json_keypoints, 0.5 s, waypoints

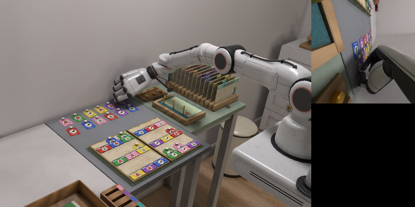R 903 35 8, 67 22 -70, -26 96 6, 0, tips 24 52 154, 26 79 157, 9 61 99, -14 57 88, -30 57 79. Base. Camera -253 1001 825, 60 -64 -48, -69 -72 9
{"arm": {"points": [822.5, 8.3, 92.5, 906.1, 25.4, 7.5, 900.9, 44.7, 8.7], "thumb": [24.2, 52.0, 154.4], "index": [25.9, 78.9, 156.7], "middle": [9.4, 61.3, 99.2], "ring": [-14.0, 57.2, 88.5], "little": [-30.0, 56.6, 79.4]}, "base": [0.0, 0.0, 0.000]}

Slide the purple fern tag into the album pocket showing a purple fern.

{"arm": {"points": [786.3, 8.4, 126.9, 869.4, 25.6, 41.4, 864.3, 44.9, 42.6], "thumb": [25.3, 63.2, 149.0], "index": [27.9, 68.5, 151.3], "middle": [9.5, 61.7, 91.2], "ring": [-13.8, 58.8, 80.8], "little": [-30.2, 58.7, 73.4]}, "base": [-0.6, 0.2, 0.000]}
